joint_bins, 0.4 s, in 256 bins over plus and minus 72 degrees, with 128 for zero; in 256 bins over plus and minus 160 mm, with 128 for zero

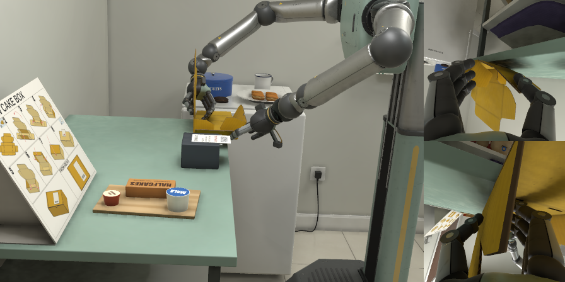R joints 86 29 -127 63 -6 51 -45, 635 -82 39, -6 80 -60, -94 -25 -25, 40, tips 0 -30 145, 23 25 145, 0 28 147, -23 28 147. L joints 75 76 -118 120 0 -4 -22, 491 203 49, 53 -63 -57, 74 67 -5, 71, tips 0 46 145, 23 -43 147, 0 -43 147, -23 -43 147. Torso joints 801. Base. Camera 637 1938 559, -2 -95 -30, -100 1 4

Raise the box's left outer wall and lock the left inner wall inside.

128 128 128 128 128 128 128 78 128 128 128 128 128 128 128 128 128 128 128 128 143 124 131 137 106 118 121 161 128 132 128 128 126 128 128 126 128 128 126 128 129 128 128 128
